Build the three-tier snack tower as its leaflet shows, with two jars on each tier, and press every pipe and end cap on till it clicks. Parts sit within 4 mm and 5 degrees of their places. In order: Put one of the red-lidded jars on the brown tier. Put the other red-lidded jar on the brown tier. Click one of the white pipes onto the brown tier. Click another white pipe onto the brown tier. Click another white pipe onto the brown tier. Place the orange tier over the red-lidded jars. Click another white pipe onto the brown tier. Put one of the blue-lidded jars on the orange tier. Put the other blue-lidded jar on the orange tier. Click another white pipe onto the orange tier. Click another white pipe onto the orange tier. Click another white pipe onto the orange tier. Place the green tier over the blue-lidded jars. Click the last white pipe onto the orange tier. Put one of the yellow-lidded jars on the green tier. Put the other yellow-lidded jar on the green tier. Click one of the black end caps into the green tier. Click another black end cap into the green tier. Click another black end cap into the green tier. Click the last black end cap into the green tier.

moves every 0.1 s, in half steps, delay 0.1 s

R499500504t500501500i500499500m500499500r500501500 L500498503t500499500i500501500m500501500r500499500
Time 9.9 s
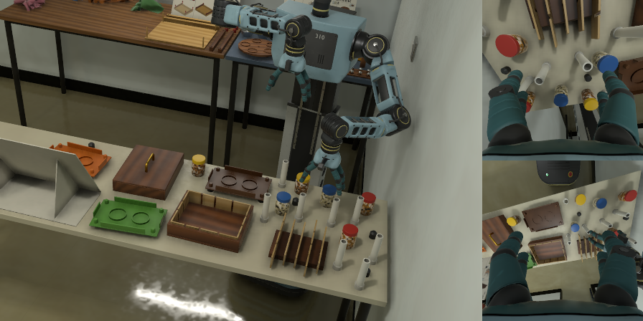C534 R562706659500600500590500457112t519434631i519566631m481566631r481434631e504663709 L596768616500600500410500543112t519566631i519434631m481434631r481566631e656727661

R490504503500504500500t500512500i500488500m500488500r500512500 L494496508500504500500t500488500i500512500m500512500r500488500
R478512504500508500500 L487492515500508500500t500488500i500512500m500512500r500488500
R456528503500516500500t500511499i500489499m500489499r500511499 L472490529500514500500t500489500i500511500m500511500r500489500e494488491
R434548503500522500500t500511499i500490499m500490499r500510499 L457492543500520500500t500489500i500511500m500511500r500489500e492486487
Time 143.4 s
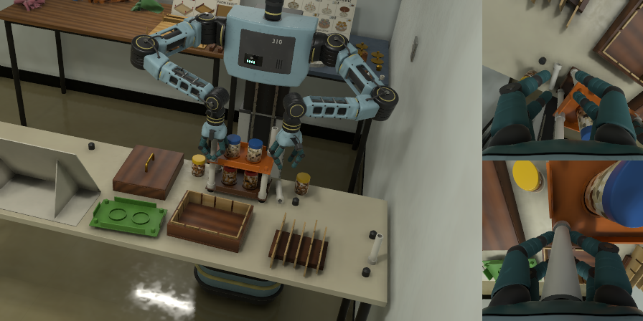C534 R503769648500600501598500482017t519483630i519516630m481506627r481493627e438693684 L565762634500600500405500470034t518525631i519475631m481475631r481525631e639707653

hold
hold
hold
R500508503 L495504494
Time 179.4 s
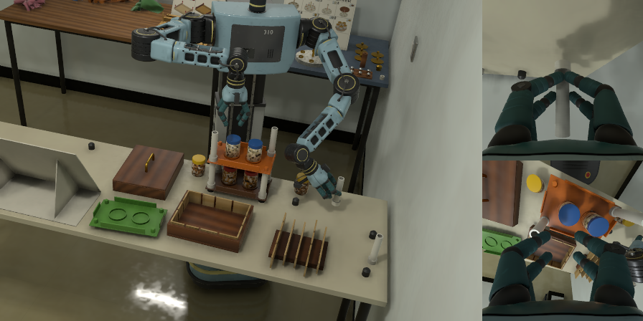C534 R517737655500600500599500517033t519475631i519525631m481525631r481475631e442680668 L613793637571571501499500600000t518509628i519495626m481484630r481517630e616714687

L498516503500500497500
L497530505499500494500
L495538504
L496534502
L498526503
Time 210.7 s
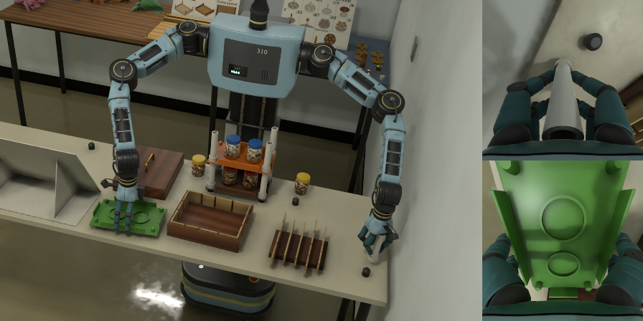C534 R437804601500600500513500599112t519423624i519579623m481579623r481422623e423708666 L638796577500600500406500466016t518517631i519484631m481494628r481507628e644704645

R499446502 L464390516500512500500i500515494m500504498r500496498
R500432503500502500500 L443396521502518501500
R504416501 L426404526502524501500
R525404493500504500500 L409418529502528501500
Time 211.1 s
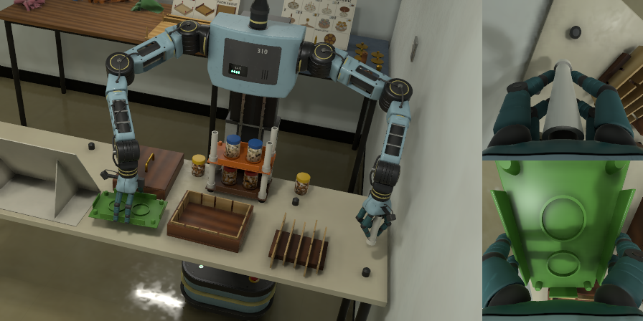C534 R437795602500600499514501599112t519423624i519579623m481579623r481422623e420704667 L632781579500600499404500473016t518517631i519484631m481494628r481507628e648698649

R548400487501506498500 L400432535502530501500
R569400482501506498500e508460474 L392444536502530501500
R579404477501506498500 L389454537502530501500
R579412477502506501500 L385462539502530501500
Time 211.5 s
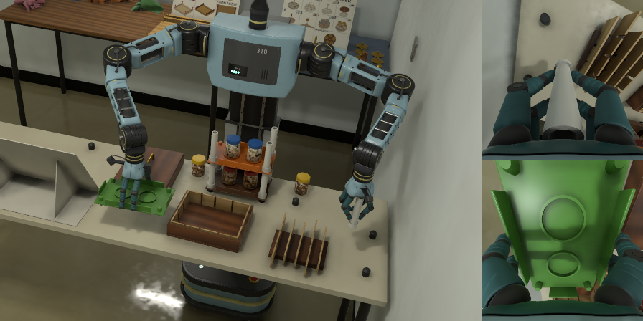C534 R445779599500600499517501599112t519423624i519579623m481579623r481422623e418698668 L615770584500600499401500489016t518517631i519484631m481494628r481507628e650695651

R577422478500506500500 L382470540502530501500
R563442483500506500500 L386476537502530501500e476508464
R548464490 L395484534500530500500
R528482495 L416494529500526500500
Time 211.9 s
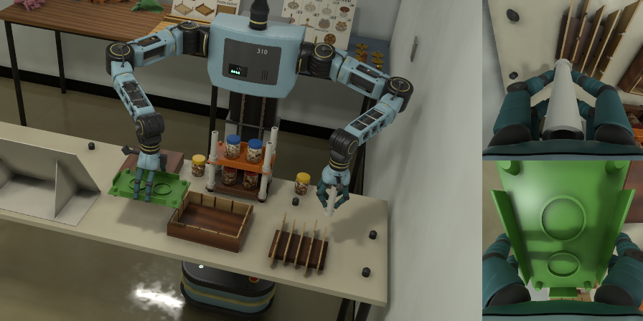C534 R456767596499600499520501598112t519423624i519579623m481579623r481422623e422693663 L597765590500600500400500506016t518517631i519484631m481494628r481507628e648696647

L440502524500522500500
R504496501 L465502515
hold
L495500504
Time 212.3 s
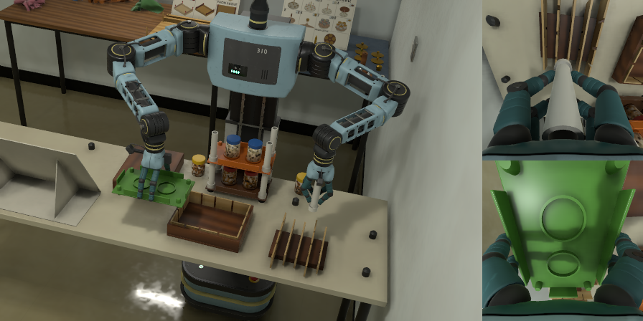C534 R459766595500600499521501598112t519423624i519579623m481579623r481422623e423692661 L587765593500600500402500518016t518517631i519484631m481494628r481507628e644697643

hold
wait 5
L502500504
hold
hold
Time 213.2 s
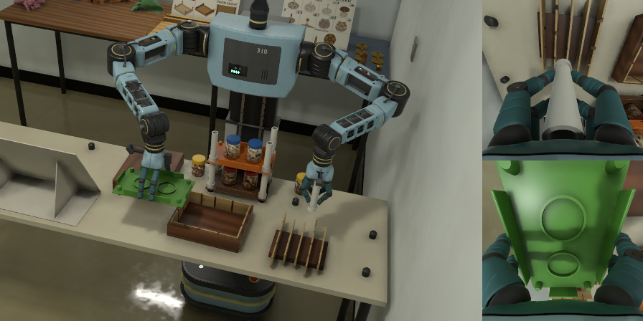C534 R459766595500600499521501598112t519423624i519579623m481579623r481422623e423692661 L587765593500600500402500518016t518517631i519484631m481494628r481507628e644698643

hold
L499498502 B499500500
B493498500
Rt499527509i501460511m501457511r501530510 B481495500
B468492500
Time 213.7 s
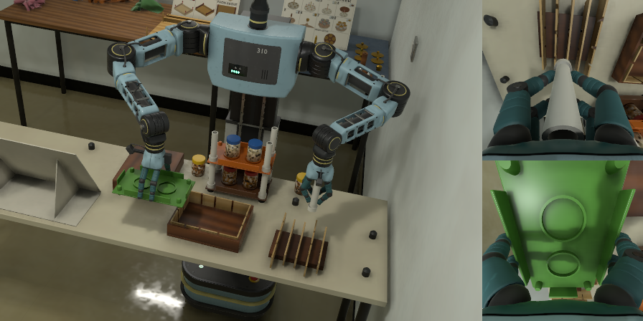C534 R459766596500600500521500598112t519423624i519579623m481579623r481422623e423692664 L587766594500600500402500518016t518517631i519484631m481494628r481507628e644698647

R498492513 B456490500
B446487500
B440486500
B438485501
